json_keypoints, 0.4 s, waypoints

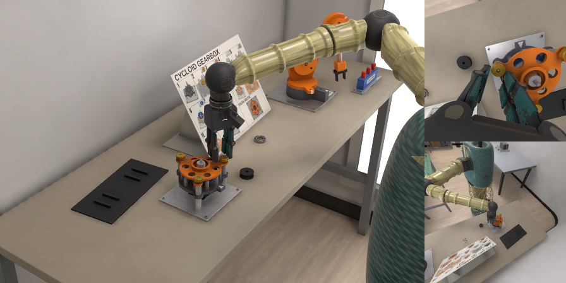R 735 -167 974, 0 0 -100, 47 88 0, 31. Base. Camera -121 1034 1888, 51 -69 -51, -80 -60 1
{"arm": {"points": [735.6, -166.1, 1094.4, 723.3, -189.1, 974.6, 747.1, -144.0, 974.3]}, "base": [0.0, 0.0, 0.000]}

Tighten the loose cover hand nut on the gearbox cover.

{"arm": {"points": [694.7, -152.1, 1094.8, 683.3, -174.5, 974.7, 707.3, -129.5, 974.8]}, "base": [-0.1, 0.0, -0.001]}
